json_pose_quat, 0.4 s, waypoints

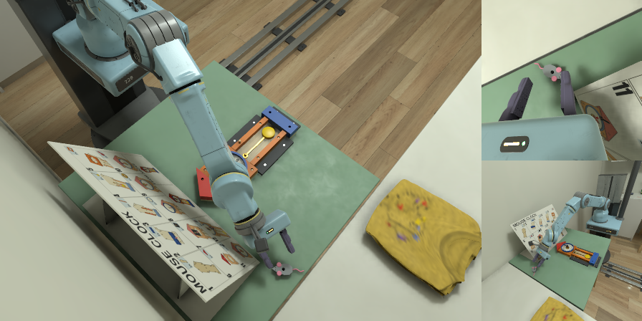R 863 -190 813, 79 -20 -58, -25 -97 0, 49. Base. Camera 917 -363 1610, -30 35 -89, 74 67 1
{"arm": {"position": [0.863, -0.190, 0.813], "rotation": [0.057, 0.882, -0.113, 0.453], "gripper": 0.049}, "base": [0.000, 0.000, 0.000]}

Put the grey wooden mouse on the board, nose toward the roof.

{"arm": {"position": [0.891, -0.199, 0.782], "rotation": [0.061, 0.880, -0.115, 0.456]}}
